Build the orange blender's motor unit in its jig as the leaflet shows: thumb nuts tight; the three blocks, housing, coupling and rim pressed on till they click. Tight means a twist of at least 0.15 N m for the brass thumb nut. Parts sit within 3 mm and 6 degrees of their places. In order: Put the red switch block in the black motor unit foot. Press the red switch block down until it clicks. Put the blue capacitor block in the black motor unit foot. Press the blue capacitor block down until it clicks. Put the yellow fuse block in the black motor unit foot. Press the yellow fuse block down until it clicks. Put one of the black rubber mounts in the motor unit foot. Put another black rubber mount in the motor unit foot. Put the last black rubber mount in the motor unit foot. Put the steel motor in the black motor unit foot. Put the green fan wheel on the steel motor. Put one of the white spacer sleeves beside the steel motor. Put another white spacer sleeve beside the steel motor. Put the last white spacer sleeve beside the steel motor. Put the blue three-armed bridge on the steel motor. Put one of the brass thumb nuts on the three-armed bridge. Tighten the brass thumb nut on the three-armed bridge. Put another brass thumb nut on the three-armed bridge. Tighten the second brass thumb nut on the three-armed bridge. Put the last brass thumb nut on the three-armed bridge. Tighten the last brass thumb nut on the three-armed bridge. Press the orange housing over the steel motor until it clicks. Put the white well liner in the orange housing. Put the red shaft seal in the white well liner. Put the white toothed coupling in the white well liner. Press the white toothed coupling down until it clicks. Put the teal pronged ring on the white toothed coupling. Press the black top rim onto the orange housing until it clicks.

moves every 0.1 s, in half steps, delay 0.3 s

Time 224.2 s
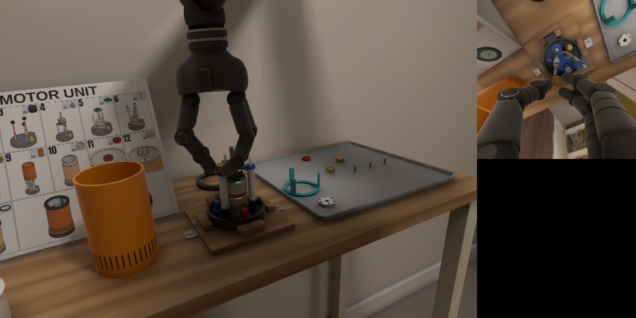C518 R489539373500600500599500487012t500482677i515519679m485514678e540402452

R497496498502594501500t500508498i500488496m500502502
R496498499503594500500t500511496i500486495m500499500
R497498500501594498500t500512495i500487495m500497499
R497498500502594501500i500487496
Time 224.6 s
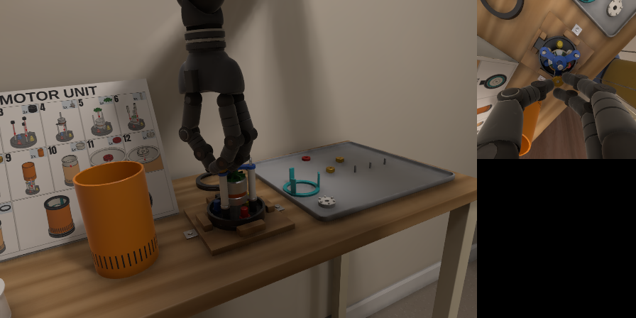C518 R488539374500600500581500441005t500484675i515519678m485505674e541405453

R499498502502590501500t500511496i500489496m500499500
R500496500500580500500t500508497i500491497m500501500e511510505
R500498497500552500500t500503499i500497499m500501500
R498498496502522501500t500499500i500501500
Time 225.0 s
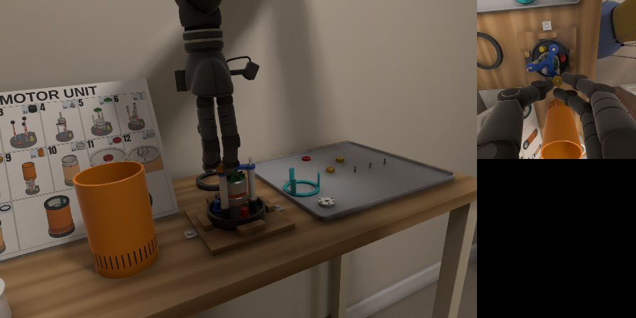C518 R487539375500600500530500405005t500484676i515518678m485504674e543410454

R499498494500498500500t500498500i500502500m500502500
R499498494500478500500t500498500i500503500m500504501
R500498493500448500500t500499499i500503499m500504500
R501498491500420500500t500499499i500501500e492484494
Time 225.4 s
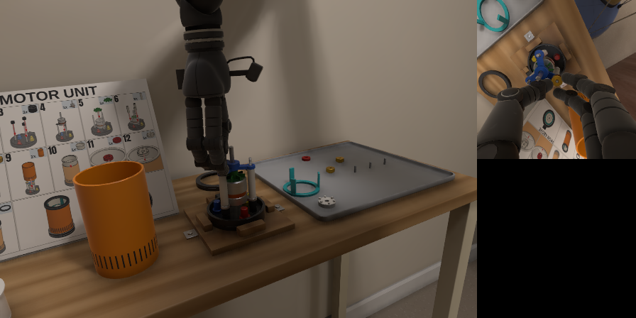C518 R487539375500600500480500402007t500482676i515518678m485504674e545412455

R501498491500408500500m500501500e491476496
R501496491500406500500e492480494
R503496492500406500500m500501501e495480496
R506500492498406499500m500507502e500484500
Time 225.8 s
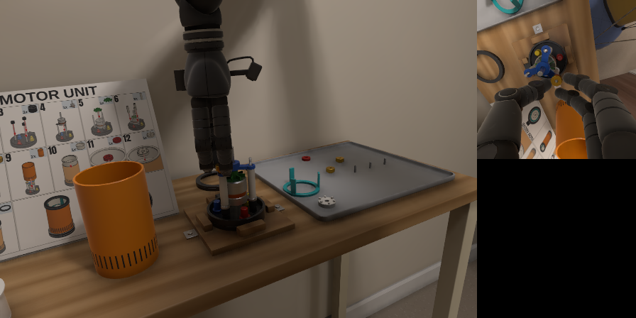C518 R487540374500600500517500402013t500479676i515521678m485508674e543410454

R504494495500408500500t500500501m500508503e500480500
R506498495500412500500m500508503
R505498496500426500500t500503501i500494500m500502502e500488497
R504498498500456500500t500502500i500497500m500502501
